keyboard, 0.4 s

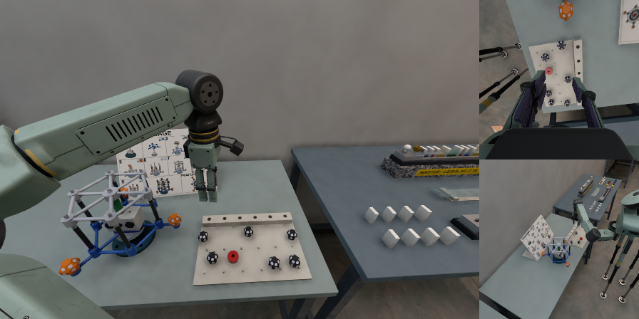R -76 321 351, 0 100 1, 10 -1 99, 48. Base. Camera 581, 0 55 83, 100 0 0

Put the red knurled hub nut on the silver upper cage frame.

> d19 f63 s17 q21
